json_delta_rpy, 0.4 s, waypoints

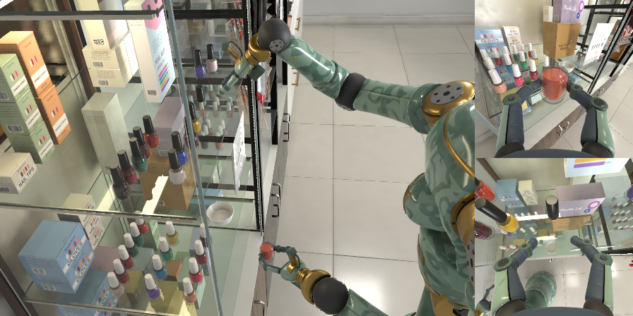R 485 -298 1367, 69 -2 -72, -3 -100 0, 37, tips 0 -24 97, 0 24 97. L 362 -55 1103, 76 -63 -14, -64 -77 0, 21, tips 0 16 96, 0 -16 97. Camera 271 554 1855, 18 -76 -62, -98 -17 -7

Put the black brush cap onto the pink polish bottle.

{"right": {"position": {"x": 51.5, "y": -1.1, "z": -18.3}, "rotation": {"roll": 0.0, "pitch": -0.1, "yaw": 0.0}, "thumb": {"thumb_x": 0.0, "thumb_y": -0.9, "thumb_z": 0.0}, "index": {"index_x": 0.0, "index_y": 0.7, "index_z": 0.0}}, "left": {"position": {"x": 0.4, "y": 0.2, "z": -0.1}, "grip": 0.08, "thumb": {"thumb_x": 0.0, "thumb_y": -15.4, "thumb_z": -5.8}, "index": {"index_x": 0.0, "index_y": 21.0, "index_z": -8.9}}}
